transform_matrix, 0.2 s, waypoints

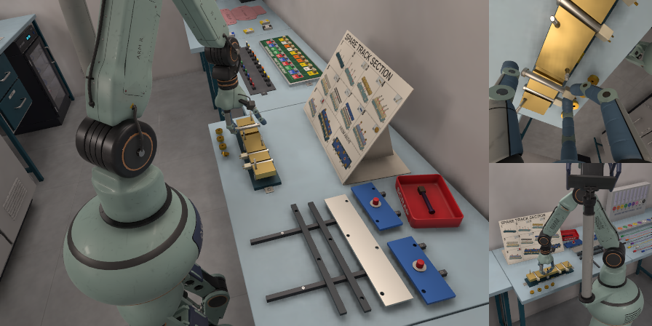R 257 284 82, 0 0 -100, -100 -1 0, 61, tips 0 -90 143, 12 1 143, -12 1 144. Base. Camera 179 -620 677, 7 77 -63, 97 -20 -13
matrix: 0.013 -1.000 -0.001 0.257 -1.000 -0.013 0.002 0.284 -0.002 0.001 -1.000 0.082; gripper: 0.061; thumb: 0.000 -0.090 0.143; index: 0.012 0.001 0.143; middle: -0.012 0.001 0.144
base: 0.000 0.000 0.000

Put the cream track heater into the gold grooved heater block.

matrix: 0.010 -1.000 0.002 0.256 -1.000 -0.010 0.004 0.283 -0.004 -0.002 -1.000 0.071; gripper: 0.046; index: -0.005 -0.001 0.135; middle: 0.005 -0.001 0.135
